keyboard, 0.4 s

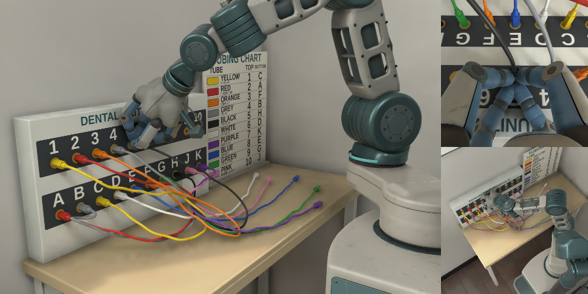R -177 189 910, -56 71 42, -83 -49 -28, 3, tips 0 -14 155, 16 0 156, 0 8 152, -9 0 153. Camera 1212, 0 23 97, 100 1 0

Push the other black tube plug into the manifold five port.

> a3 r1 w3 i6 j9 x3
